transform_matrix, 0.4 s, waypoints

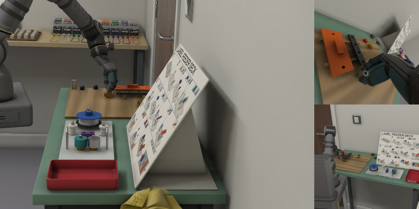R 462 11 37, 0 0 -100, 26 -97 0, 14, tips 12 26 105, 20 52 106, 5 53 105. Base. Camera -42 -1750 541, 35 89 -29, 93 -35 5
matrix: 0.965 0.261 0.000 0.462 0.261 -0.965 0.001 0.011 0.000 -0.001 -1.000 0.037; gripper: 0.014; thumb: 0.012 0.026 0.105; index: 0.020 0.052 0.106; middle: 0.005 0.053 0.105
base: 0.000 0.000 0.000

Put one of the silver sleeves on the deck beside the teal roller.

matrix: 0.965 0.261 0.001 0.462 0.261 -0.965 0.002 0.011 0.001 -0.001 -1.000 0.035; gripper: 0.000; thumb: 0.013 0.032 0.103; index: 0.020 0.047 0.105; middle: 0.005 0.049 0.105
